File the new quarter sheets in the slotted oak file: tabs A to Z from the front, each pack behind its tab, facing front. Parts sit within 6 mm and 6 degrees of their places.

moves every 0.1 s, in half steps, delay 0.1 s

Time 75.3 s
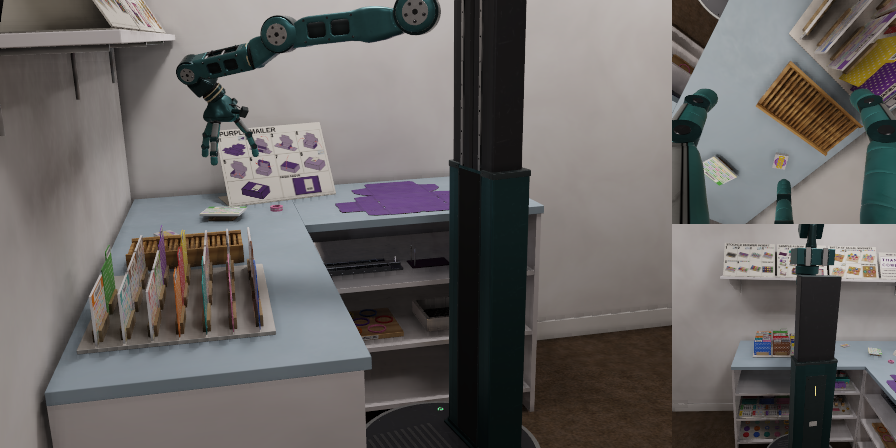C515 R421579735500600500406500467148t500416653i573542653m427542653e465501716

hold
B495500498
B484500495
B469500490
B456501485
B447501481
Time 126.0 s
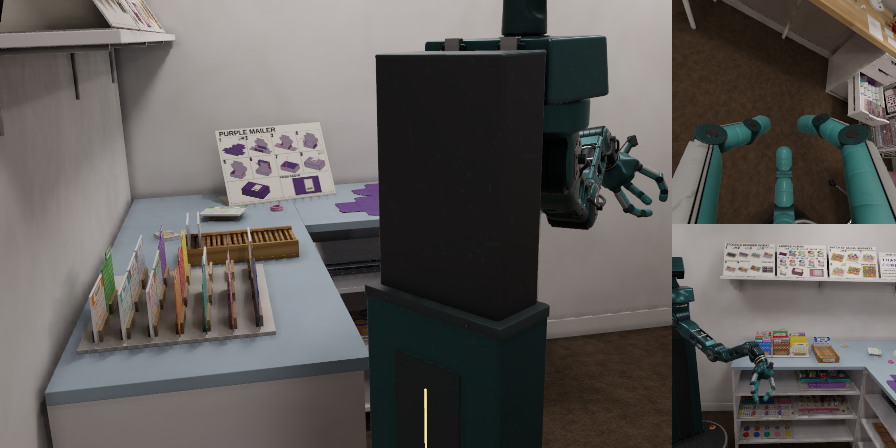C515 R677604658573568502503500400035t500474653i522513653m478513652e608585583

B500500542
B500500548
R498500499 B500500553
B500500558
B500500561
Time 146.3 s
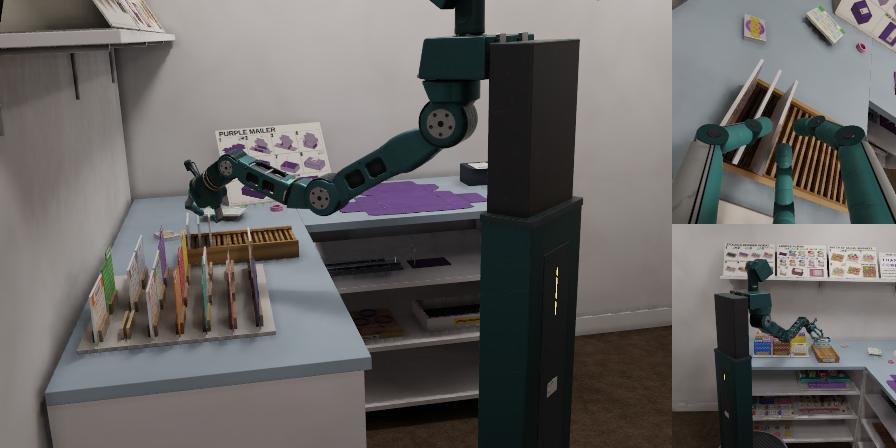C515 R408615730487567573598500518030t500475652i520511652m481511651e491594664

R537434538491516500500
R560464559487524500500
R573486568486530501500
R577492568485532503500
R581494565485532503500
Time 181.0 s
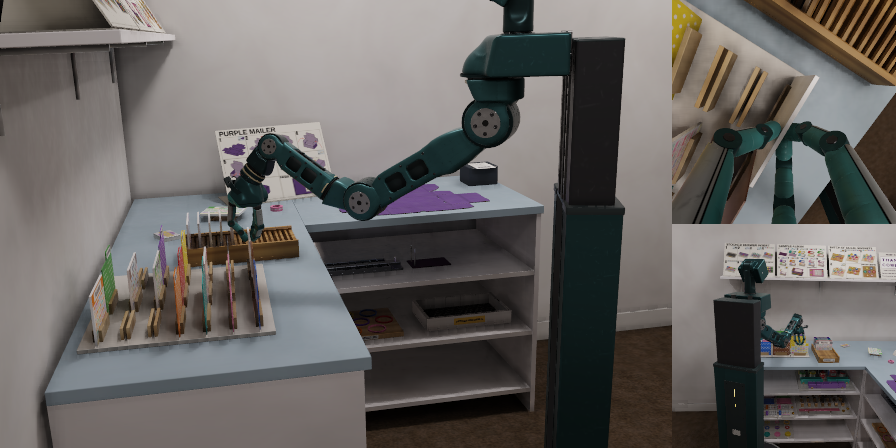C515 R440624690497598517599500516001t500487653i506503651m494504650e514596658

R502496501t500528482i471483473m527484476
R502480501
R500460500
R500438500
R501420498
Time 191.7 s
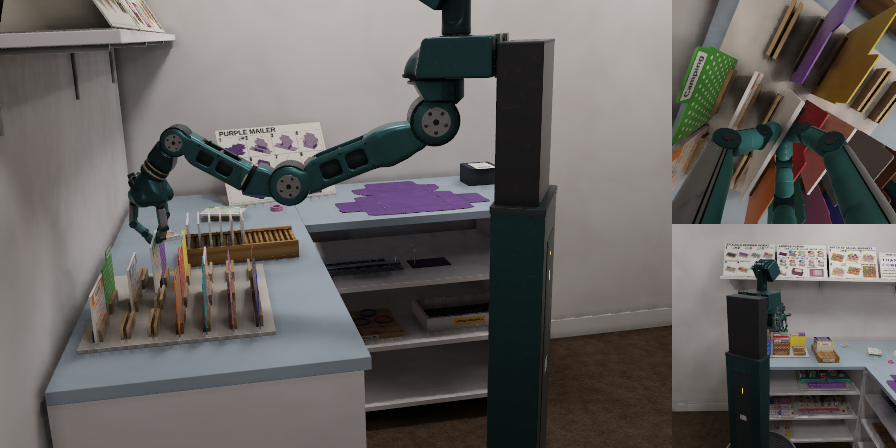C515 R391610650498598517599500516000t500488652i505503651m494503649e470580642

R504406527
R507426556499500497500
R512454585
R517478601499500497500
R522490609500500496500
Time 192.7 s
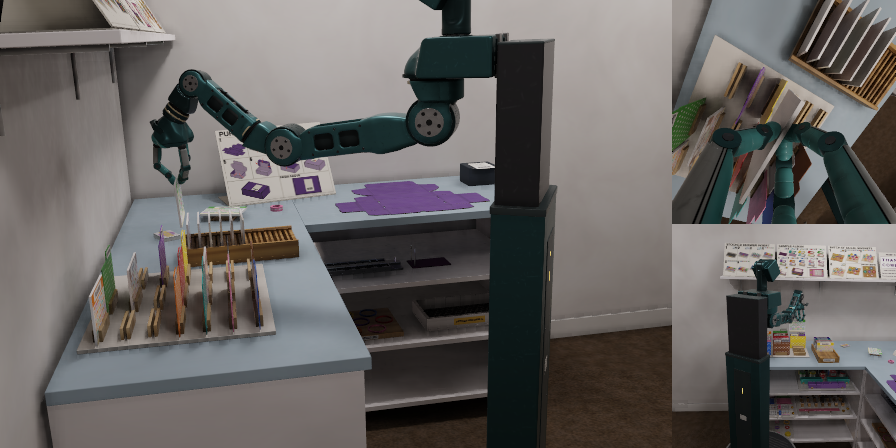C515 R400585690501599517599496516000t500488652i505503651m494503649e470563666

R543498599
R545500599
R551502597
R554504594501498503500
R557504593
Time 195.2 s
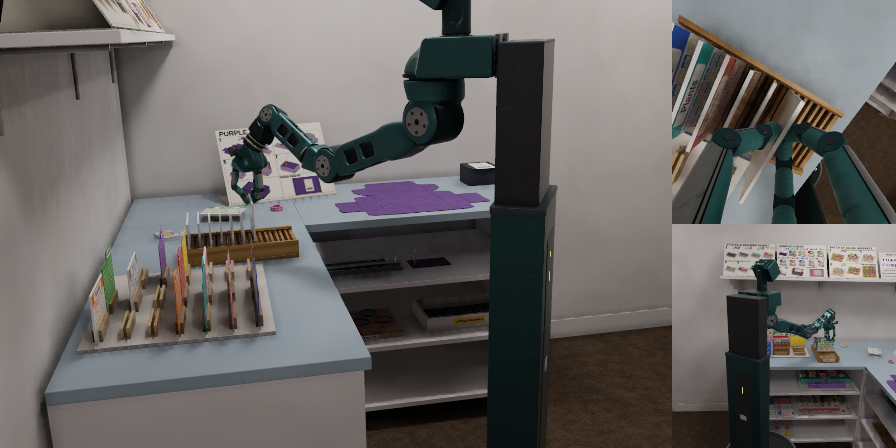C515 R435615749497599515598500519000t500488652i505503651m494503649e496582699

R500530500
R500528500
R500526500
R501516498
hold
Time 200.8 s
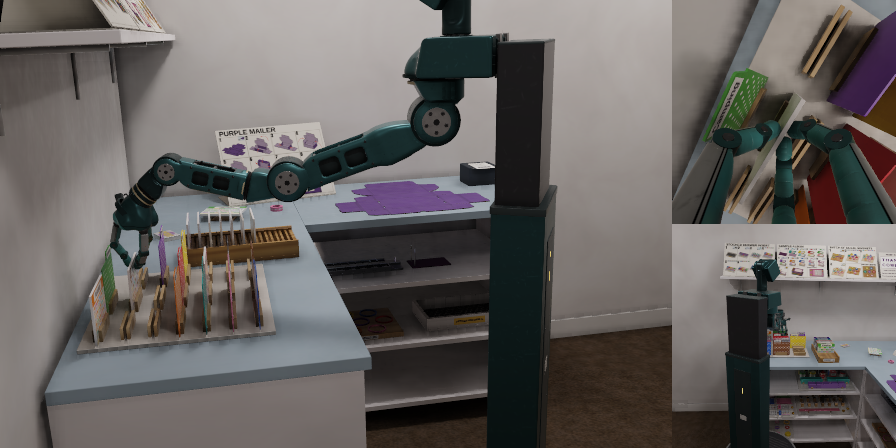C515 R378625647484598515598514516009t500486653i511506652m490506653e470579642

Rt500506497i495497498m507496496
Rt500517491i482490489m519489486
Rt500526484i472484478m529483474
R499494502t500528482i474485478m531482471
R500476500m530483473
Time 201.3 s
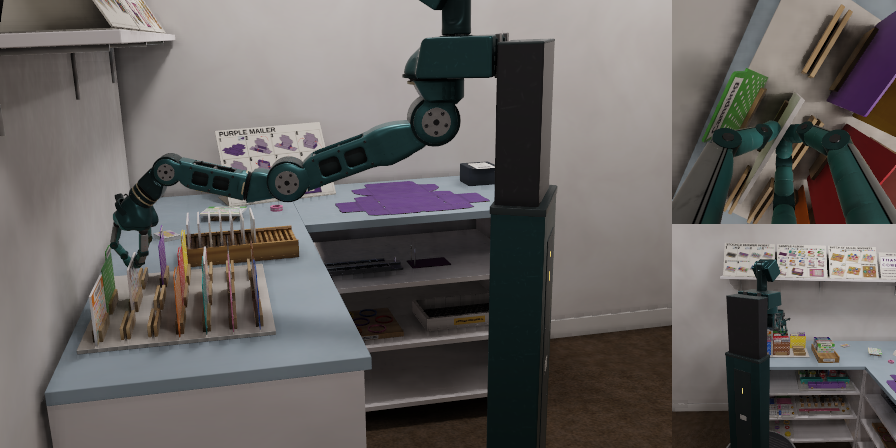C515 R378625647484598515598513516001t500487653i506503649m494503652e470579642

R498452499m529483474
R498422499m529483473
R500400500
R500390500
R502392505
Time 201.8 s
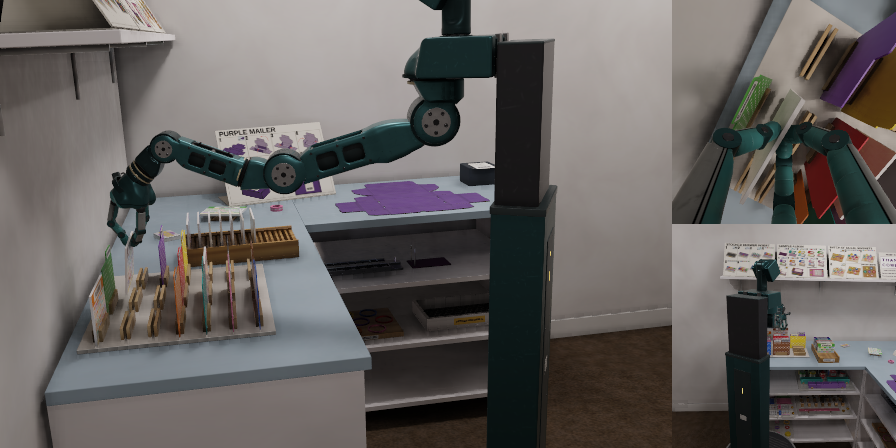C515 R378610648484598515598514516000t500488652i505503648m495503651e468573642

R507406529501502498500
R512426558500502496500
R520456585499502493500
R527480603499504493500
R533492605
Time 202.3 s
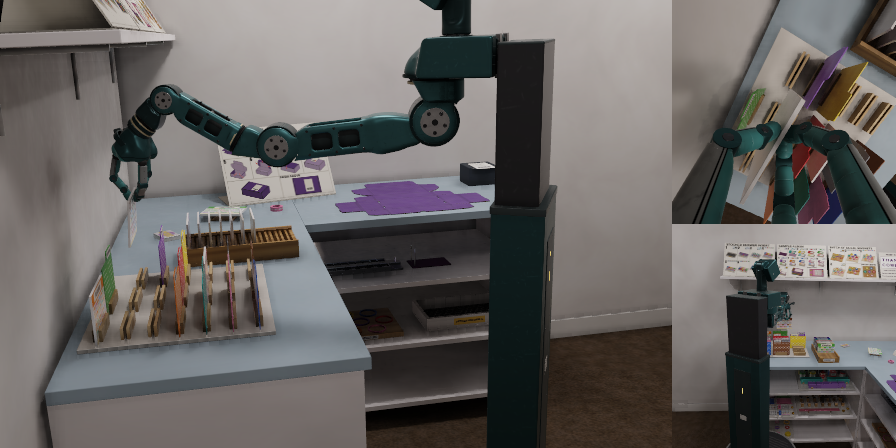C515 R381588659487598515598511515000t500488652i505503648m495503651e466560648

R535492605500502496500
R539492602499502493500
R543492602499502493500
R549494600500500496500
R551496597500500496500
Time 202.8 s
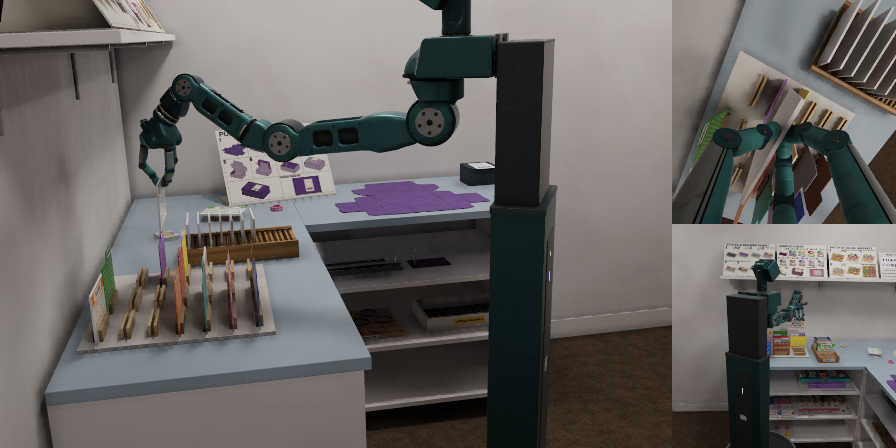C515 R391586687492599515599506513000t500488652i505503648m495503651e469561665

R553498596500500496500
R559500594500500496500
R562502592500498496500
R563502590500498496500
R567502587
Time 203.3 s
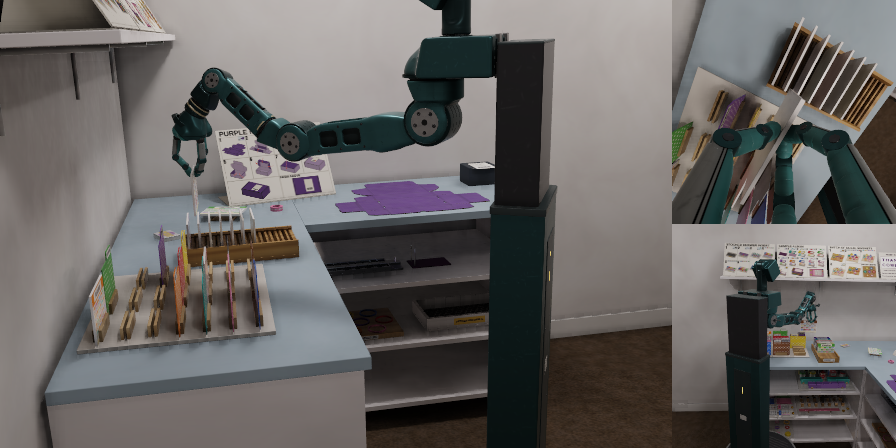C515 R406585713496599515599502514000t500488652i505503648m495503651e476564681

R572504583501498498500
R575506580501496498500
R576506579501496498500
R580506576501498498500
R580508572502498496500
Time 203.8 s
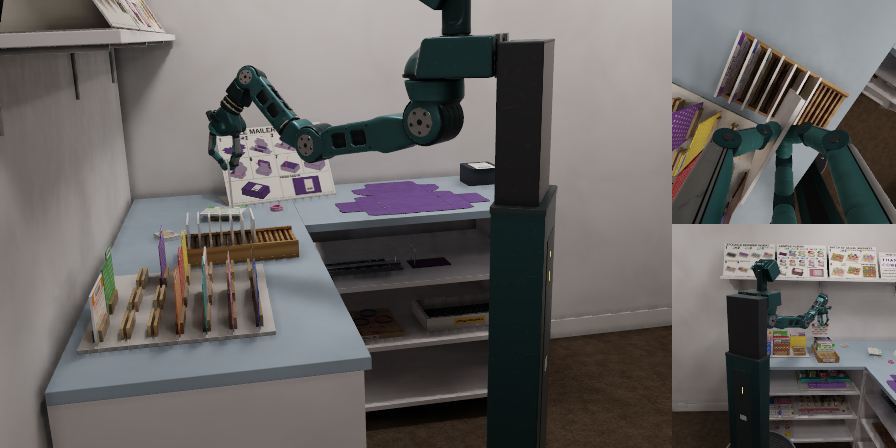C515 R426587736497599516599501516000t500488652i505503648m495503651e486568695

R570506560503496499500
R556504543503496499500
R531504523
hold
hold
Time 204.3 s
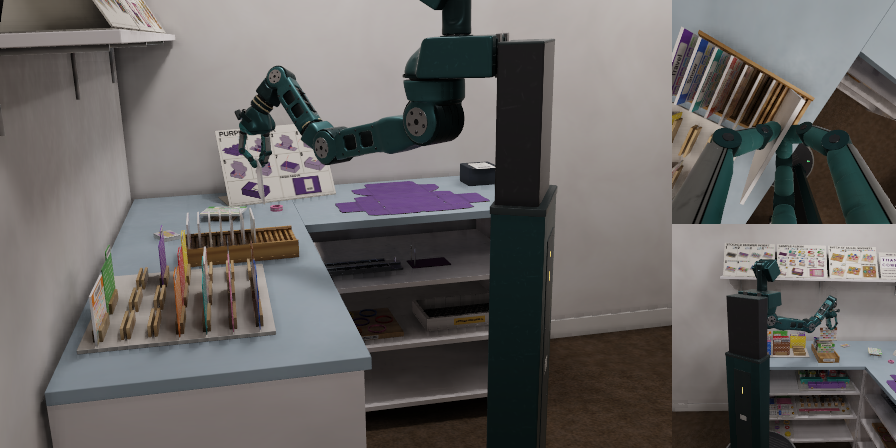C515 R442588750497598517598500519000t500488652i505503648m495503651e496571704

R498498499
hold
hold
R503528499495502502500
R501560498491502504500
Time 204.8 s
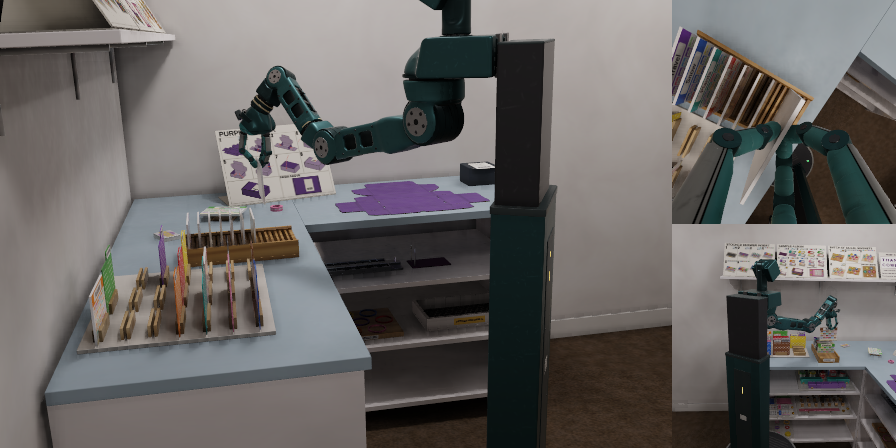C515 R442588750497598517598499519000t500488652i505503648m495503651e496571704

R500580500
R500584500
R500584500
R500574500
R501554498
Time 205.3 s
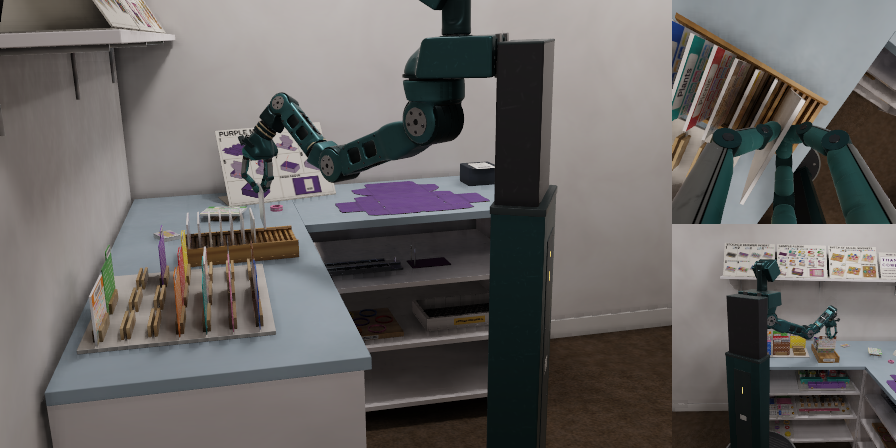C515 R442608750496599514598502518000t500488652i505503648m495503651e500583701

R503536499
R500530500
R500530500
R500528500
R500524500
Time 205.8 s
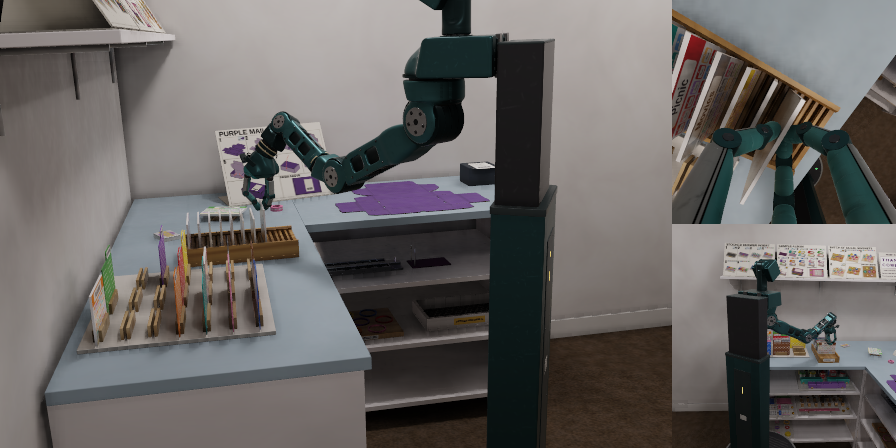C515 R442620750496599514598502518000t500488652i505503648m495503651e501589699

R500516500
hold
hold
hold
R501502498t500515493i487492491m516491489
R500504500t500499500i499500500m501500500
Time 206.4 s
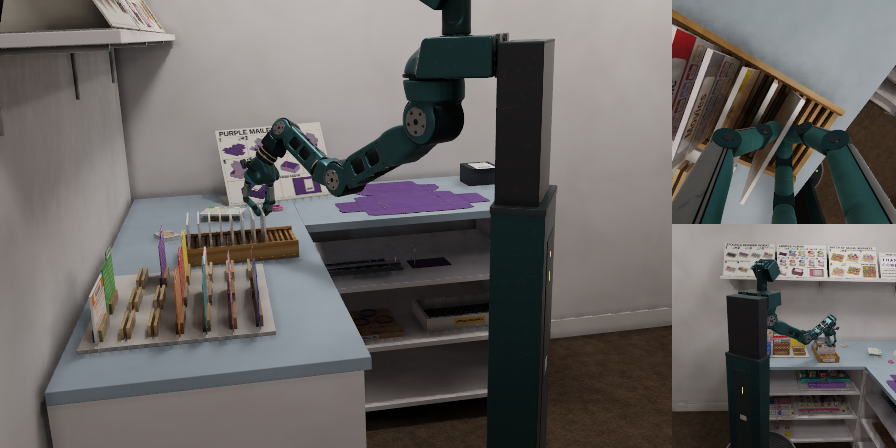C515 R442623750496599514598502518000t500488652i505503648m495503651e502591699

R500504500i501500500m499500500
R500502500t500499500i501501500m499501500
Rt500499499i502501499m499501499
R500496500t500498499i502501500m498501499
R500474500t500492499i509505502m490506500
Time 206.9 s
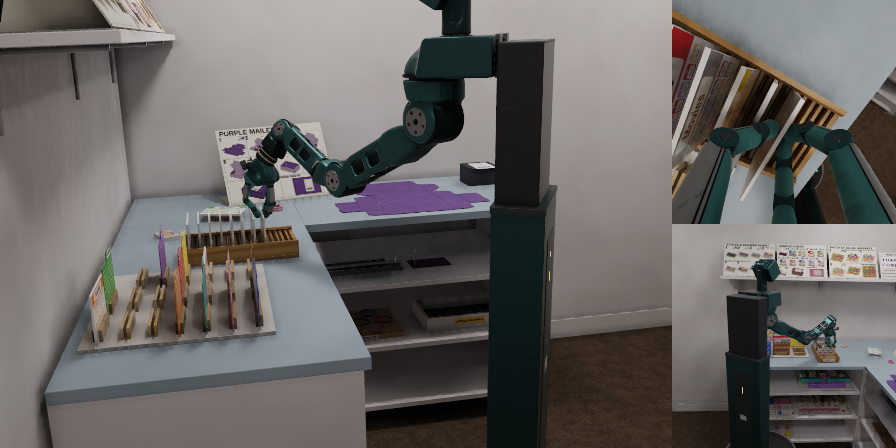C515 R442624750496599514598502518005t500484653i507504649m492504652e502591698

R498448499t500489500i512507503m486508501
R493428492501504498500t500493500i511506503
R484422483503508495500i507504502
R465440463506518492500i504502501
R448468448509526491500
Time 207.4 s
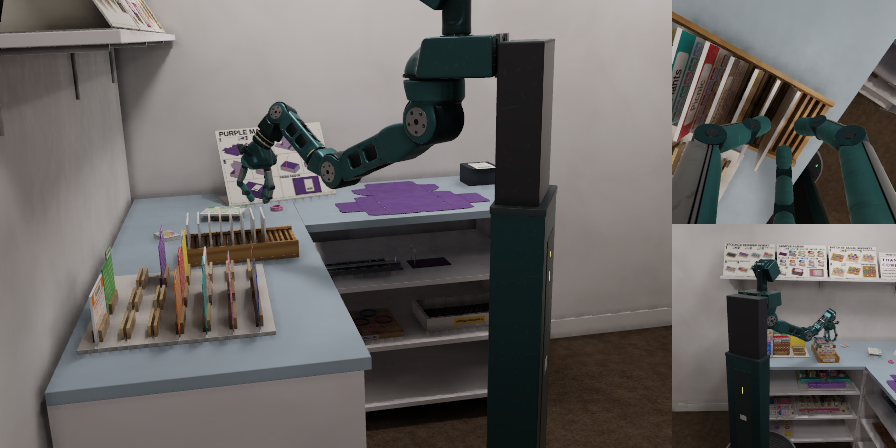C515 R441610749497599515599500515031t500475652i519511652m479512652e498585699

R442486438513528493500
R442494435516528495500
R445502433517528498500
R449508434517526502500
R459510445515520506500
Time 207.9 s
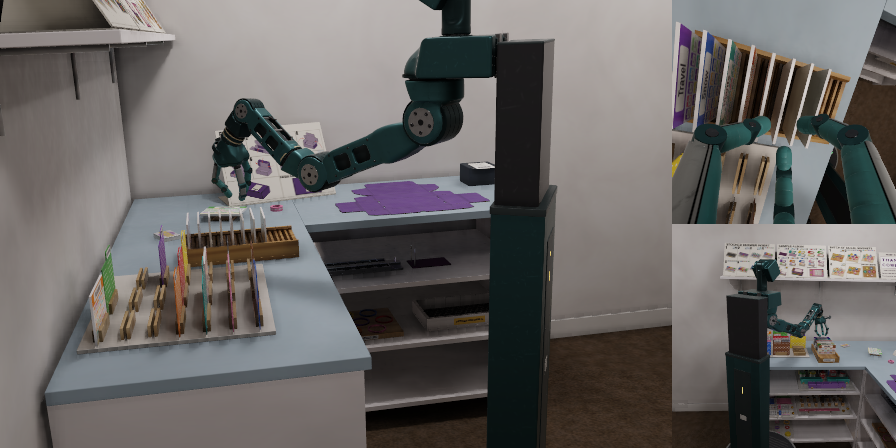C515 R426606733508596526599495489034t500475652i521512652m478513653e486585685

R469510456513516505500
R484506475
R496502491502502501500
hold
hold
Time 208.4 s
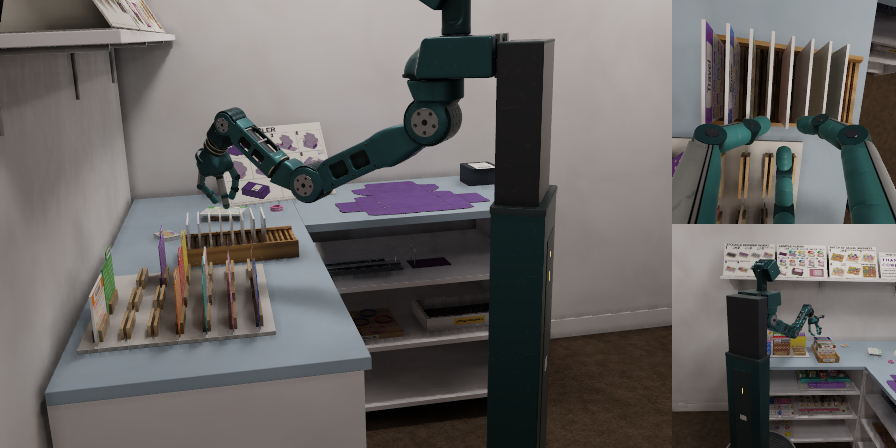C515 R419607723508594533597500476034t500475652i521512652m478513653e482588675

B500500501
B497500509
B491500523
R499498497 B485500538
R501496494 B480499548
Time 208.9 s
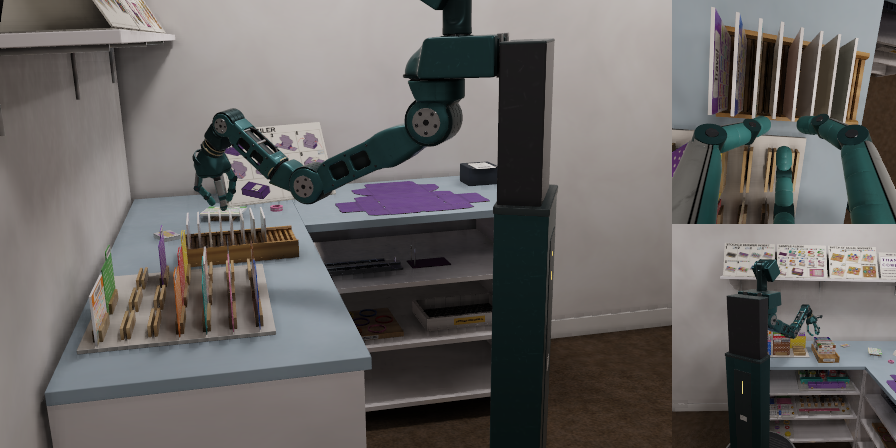C515 R417608717507594533598499480034t500475652i521512652m478513653e482588671

B476499556
B474499559
R502500501 B474499560
B476499558
B479500551
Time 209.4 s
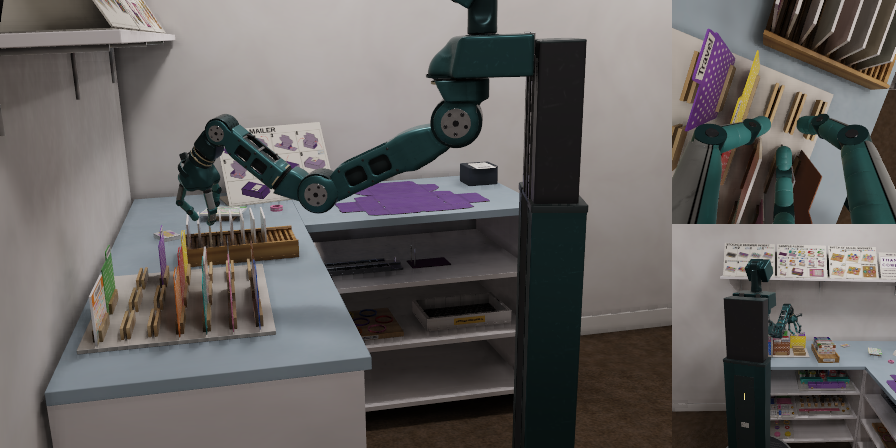C515 R415607676499594534600500504034t500475652i521512652m478513653e488588646

B484500540
R498502504 B490500527
B496500513
R497502505
R498502504
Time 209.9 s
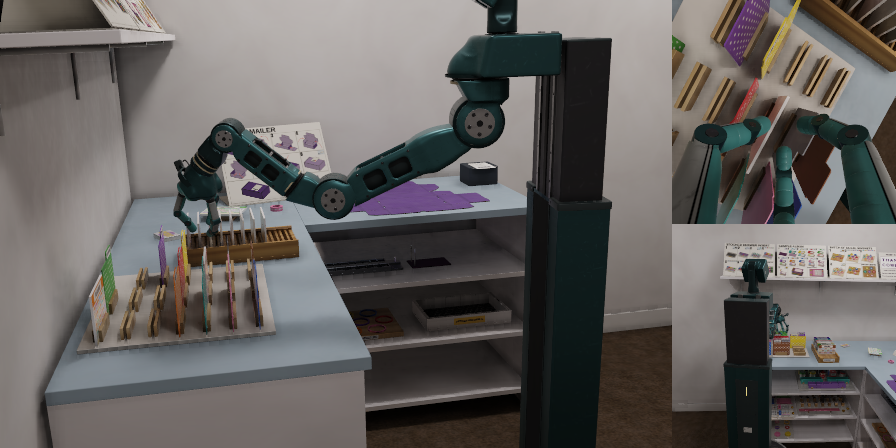C515 R419607653494594534599500517034t500475652i521512652m478513653e495588634

hold
hold
hold
hold
hold
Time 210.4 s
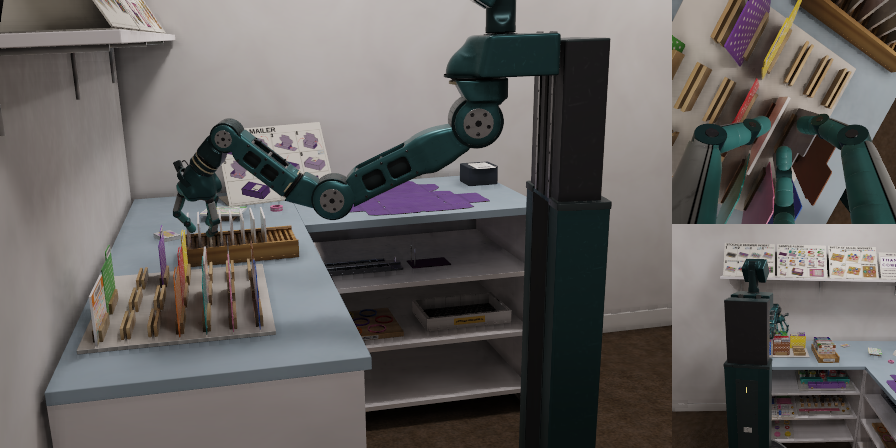C515 R418607653495594534599500517034t500475652i521512652m478513653e495588634

hold
hold
R505532503t500502500i498499500m502499500
R509564505500502500500t500505500i496498500m504497500
R505570503
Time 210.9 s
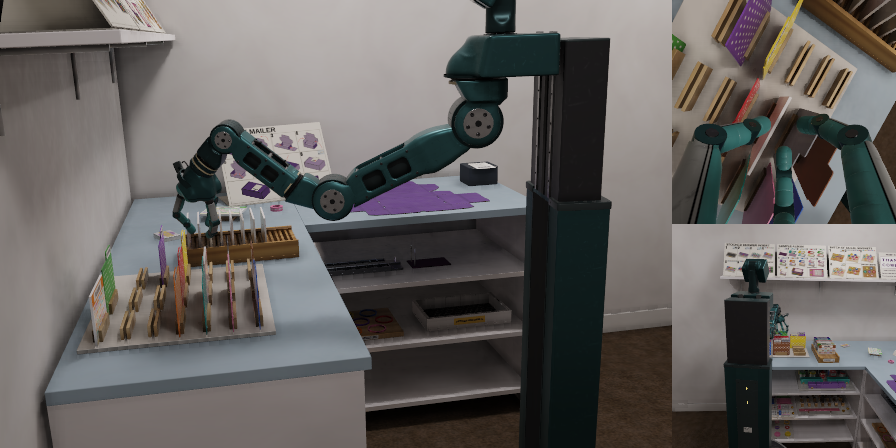C515 R419610653494594534599500517033t500475652i521512652m478513653e496590634

R499558502t500504500i496498500m505497500
R498540499t500504500i496498500m505497500
R498524499t500504500i496498500m505497500
R498512499t500504500i496497500m505497500
R498508499t500504500i496497500m505497500
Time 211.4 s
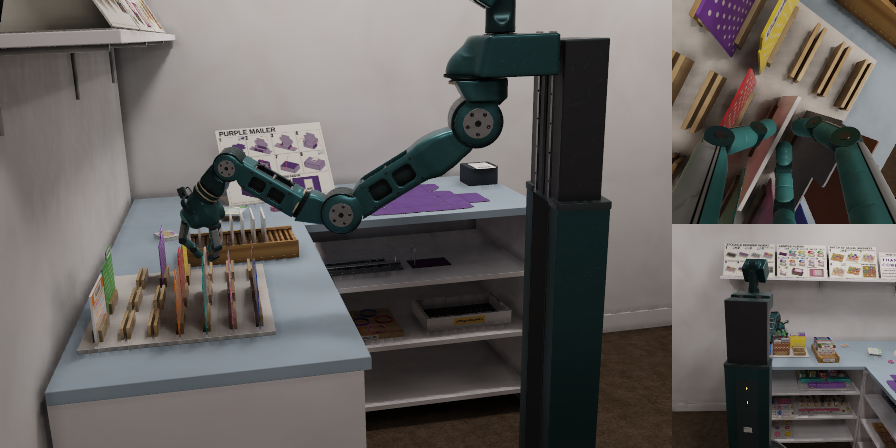C515 R419624654495594534599500516019t500482652i516509653m485509653e499596634

Rt500504500i495497500m505497500
Rt500504500i495497500m505497500
Rt500505500i495497500m505497500
Rt500499500i495497500m501500499
Ri494497500
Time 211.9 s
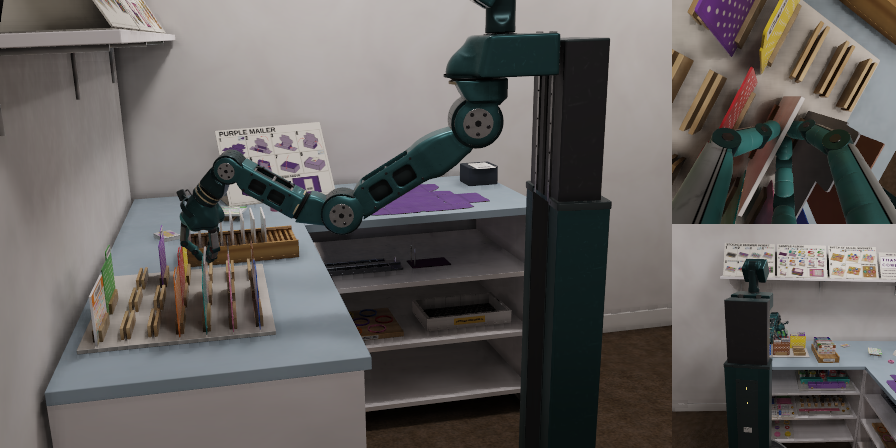C515 R419625654495594534599500516007t500487653i510506653m491505654e500596633

Rt500508496i492496495m509495495
Rt500519491i481489485m522488486
Rt500528484i472484474m531482475
Rt500529482i470482472m531482472
R502496501t500528482
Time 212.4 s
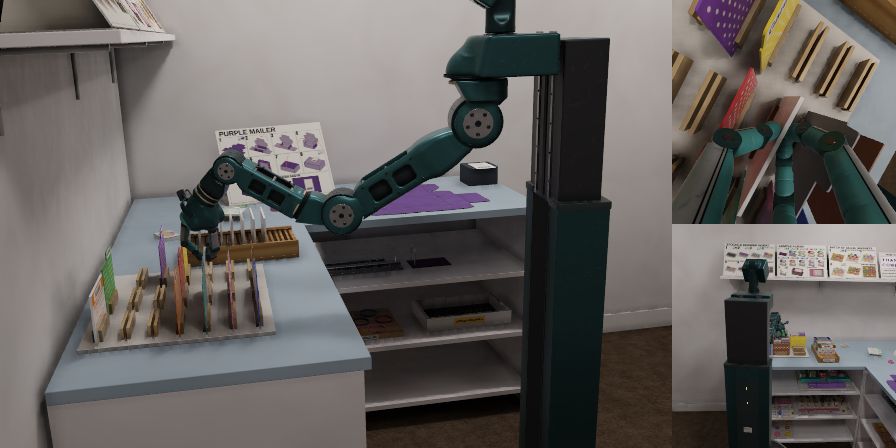C515 R419625654495594534599500516000t500488652i506503652m494503651e500596633

R502478501
R500456500
R500428500
R500408500
R500396500
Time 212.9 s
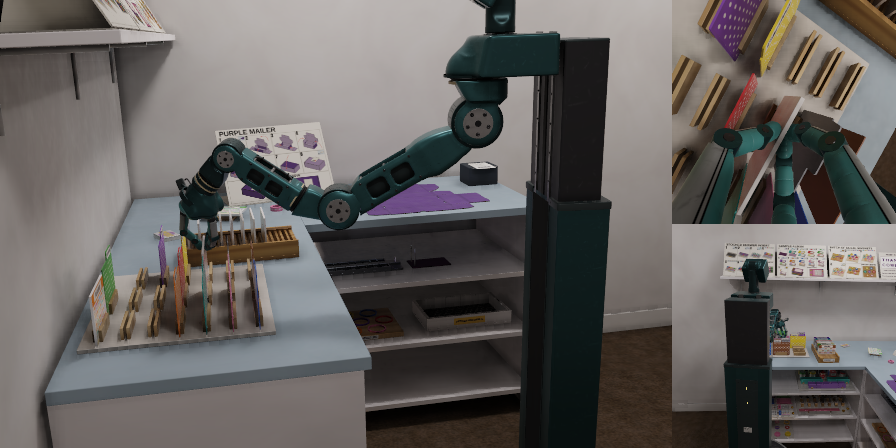C515 R419616654495594534599500516000t500488652i505503652m495503651e497593634

R501396503
R500404521501500498500
R500420543
R500448572502498496500
R504476595500496496500
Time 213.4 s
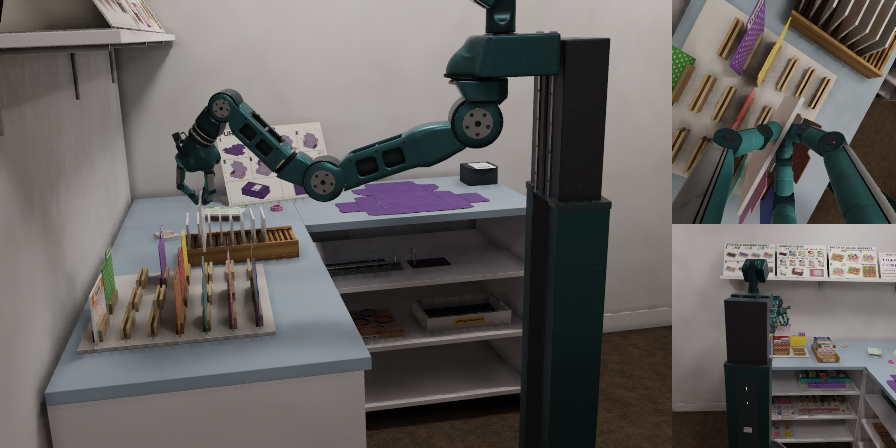C515 R419590658495594534599499516000t500488652i505503652m495503651e490577637

R507490606500498496500
R510492605501498498500
R516492603501498498500
R519492601501498498500
R523496603
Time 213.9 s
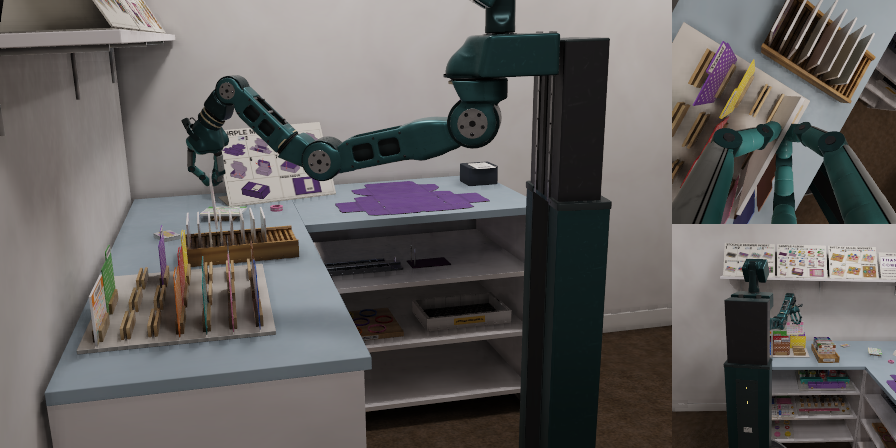C515 R421586685498594535598496519000t500488652i505503652m495503651e491569653

R527498603500498500500
R533500601
R534500597499498502500
R537500597
R543502595499500502500
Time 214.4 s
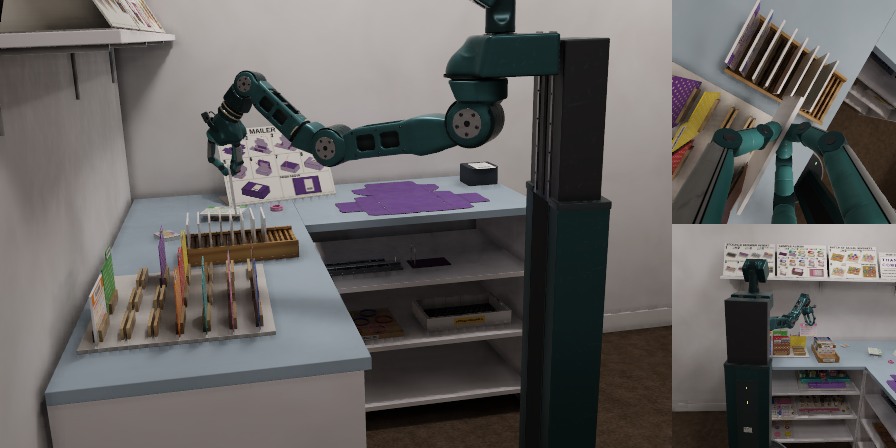C515 R429585713497594535598495520000t500488652i505503652m495503651e497565670

R547504595
R550506594498500504500
R553506589500502504500
R554508585500502504500m531482473
R549508571
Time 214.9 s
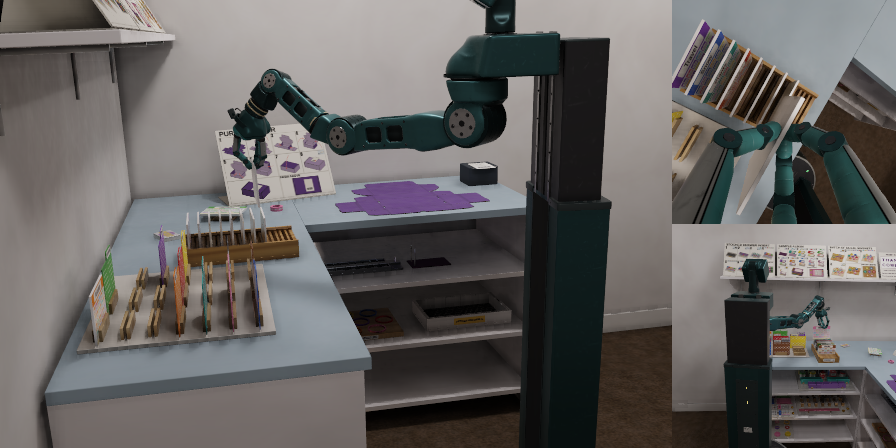C515 R442587739495594534598498520000t500488652i505503652m495503651e506562685

R539506555501502503500
R521502529
hold
hold
hold
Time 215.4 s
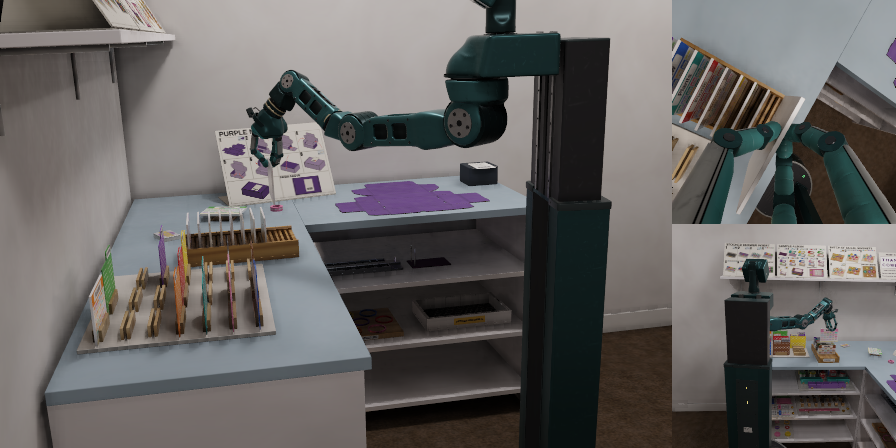C515 R450588751494594534598500519000t500488652i506503652m495503651e512561691

hold
hold
R501528503495498502500
R501558503490496502500
R503578504
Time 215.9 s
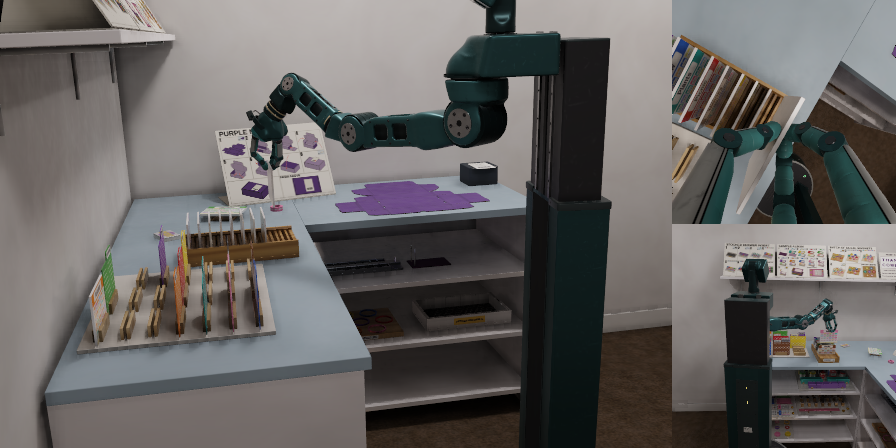C515 R450592751493595531598501519000t500488652i506503652m495503651e513561691

R500584500
R500582500
R498572499
R500552500
R501534498
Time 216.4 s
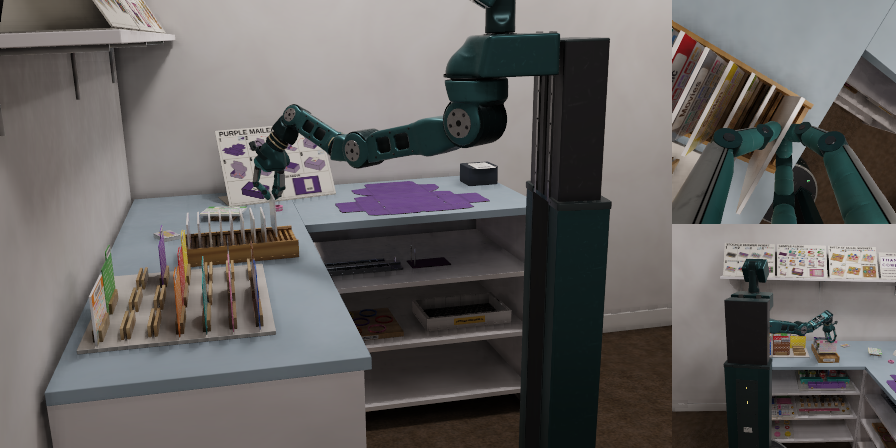C515 R450613751493595530598501520000t500488652i506503652m495503651e515571690

R501528498
R500530500
R500528500
R500526500
R501516498
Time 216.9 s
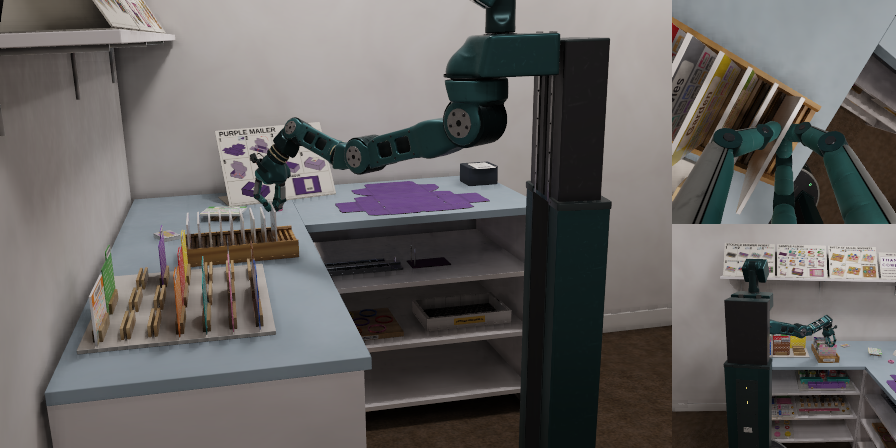C515 R450621751493595530598501520000t500488652i506503652m495503651e516575690

hold
R500498500
hold
hold
R500502500t500521488i477486481m524486481
Rt500508497i491495495m509495495
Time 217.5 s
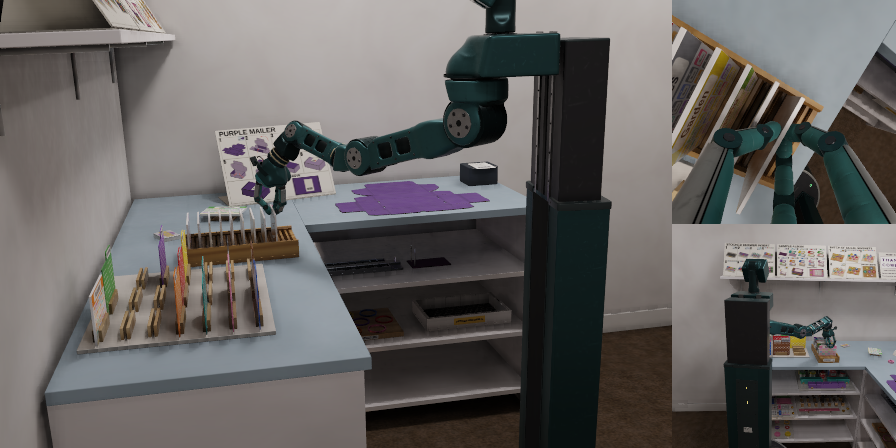C515 R450623751493595530598501520000t500488652i506503652m495503651e516576689

R500504500t500499500i501500500m499500500
R500504500t500499500
Rt500499499i501501499m499501499
R500496500t500499499i501501499m499501499
R500474500t500496499i506503500m494503500
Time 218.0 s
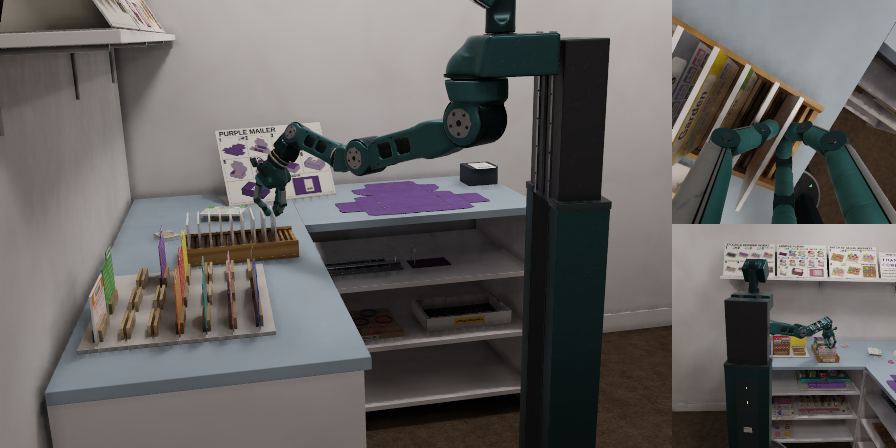C515 R450624751493595530598501520005t500485653i508504652m493504652e516576689

R501448498t500489499i512507500m489507500
R507428495500502500500t500488500i513508501m487508501
R515426492503504499500t500494500
R527446487503506499500
R537476481504508497500t500502500
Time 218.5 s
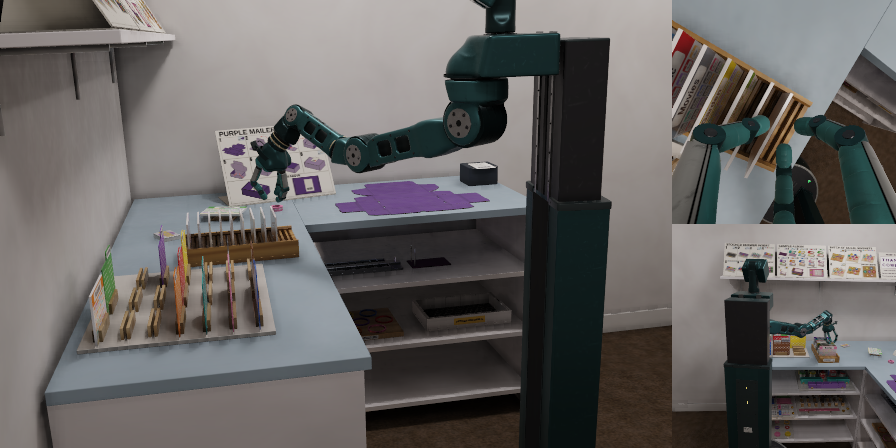C515 R451610751493595531598501519032t500473652i520512652m480511652e515574690

R538496479504510497500
R531506480503508499500
R518506487
R506502497501502498500
hold
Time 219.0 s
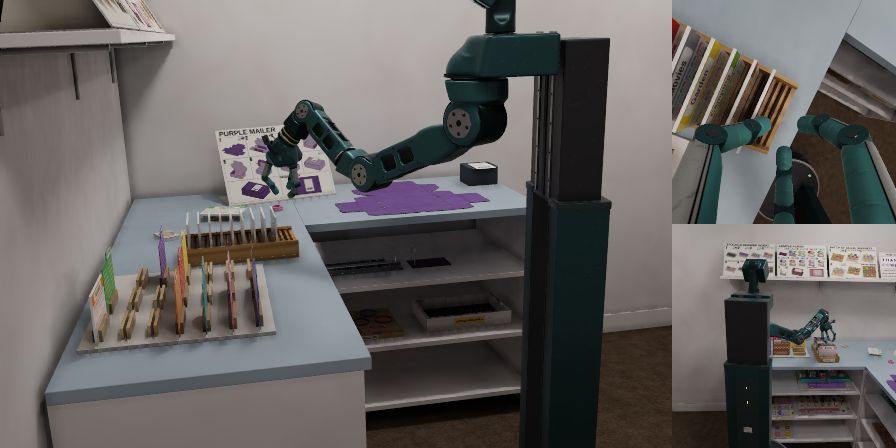C515 R460607746495594534599500513034t500475652i522513653m478513652e519586687

hold
hold
hold
B500500501
B500500505
B500500510
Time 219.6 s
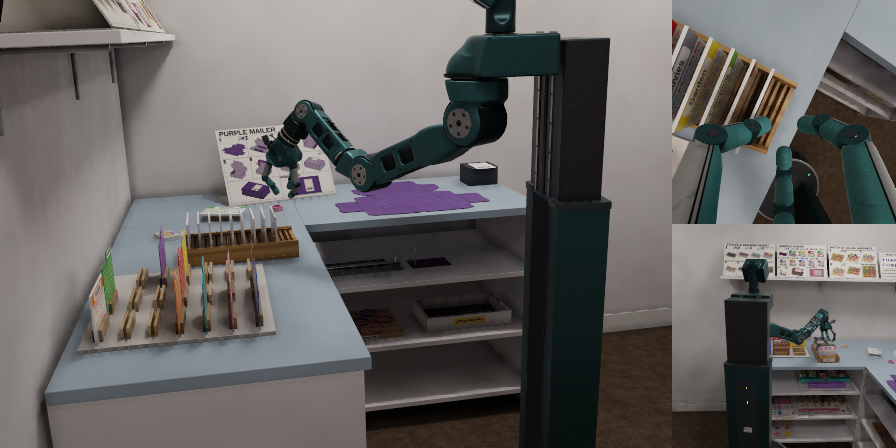C515 R460607746496594534599500512034t500475652i522513653m478513652e518586686

B500500516
R501500498 B500500522
R499500497 B500500527
B500500531
B500500536
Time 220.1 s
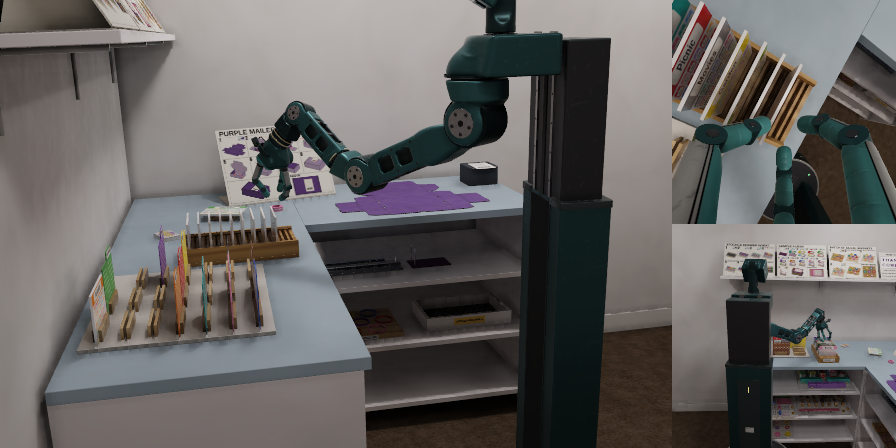C515 R452607737494594534598500519034t500475652i522513653m478513652e515586681

B500500542
B500500546
R499500497 B500500550
B500500555
B500500559
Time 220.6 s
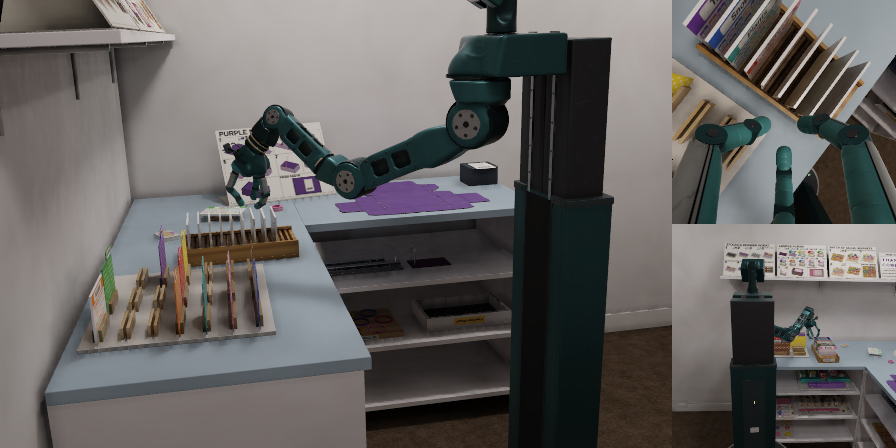C515 R437607713489594532594500534034t500475652i522513653m478513652e507586668

B500500562
R501498498 B500500566
B500500570
B500500573
B500500576
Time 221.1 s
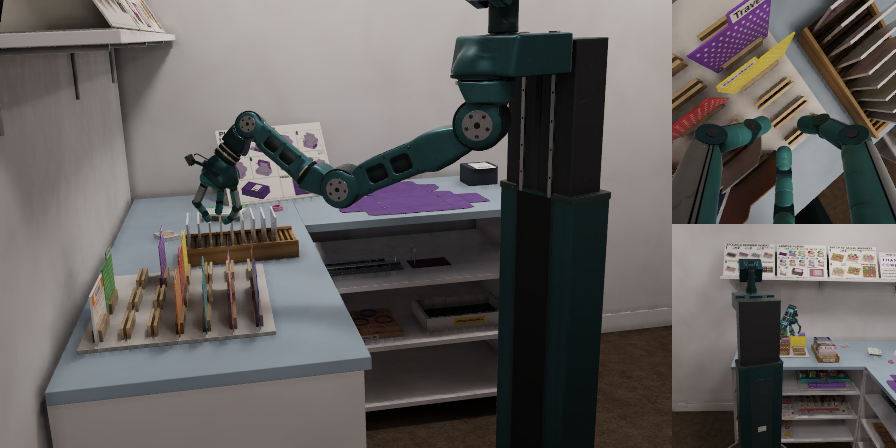C515 R421607673481594529583500556034t500475652i522513653m478513652e501586647

B500500578
R500500500 B500500579
B500500582
B500500584
B500500585
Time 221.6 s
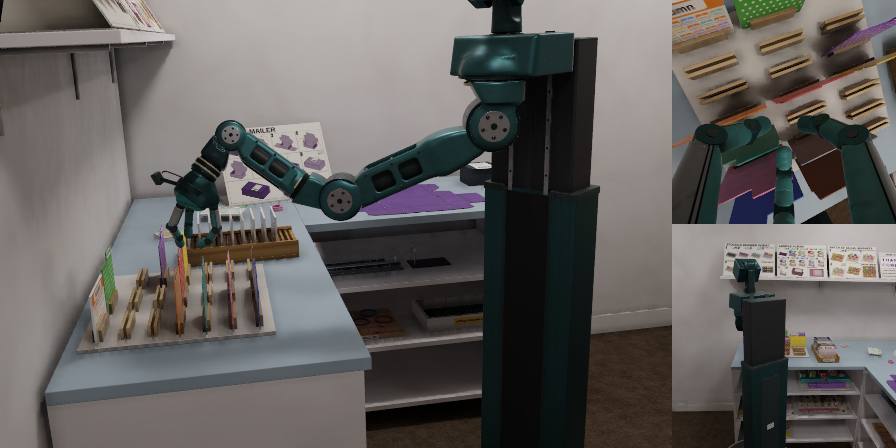C515 R416607621474594522563499578034t500475652i522513653m478513652e500586620

R501500498 B500500585
B500500586
B500500587
B500500587
B500500586
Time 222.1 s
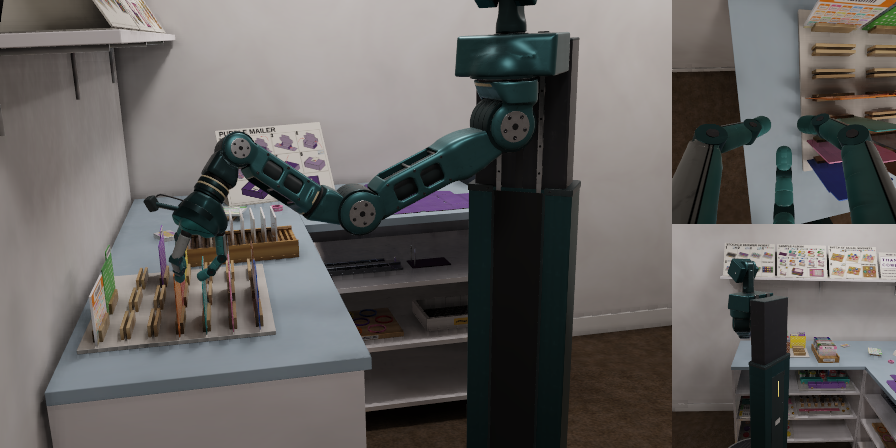C515 R428607566468594512535499594034t500475652i522513653m478513652e508586591

B500500585
B500500583
B500500582
B500500580
B500500578
